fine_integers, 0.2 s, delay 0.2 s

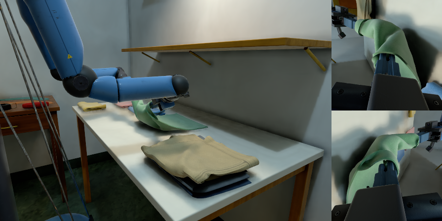R 497 -98 139, 6 87 -49, -11 49 87, 4. L 502 120 139, 5 -87 -49, 7 49 -87, 4. Base. Camera 42 -901 350, 52 82 -25, 84 -54 0
49718,-9752,13916,-964,26197,15325,398,50198,11983,13890,514,26417,-15433,448,0,0,0

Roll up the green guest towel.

46618,-9421,10447,-1425,27562,13150,104,47572,12233,10486,892,27779,-13282,0,12,-2,0
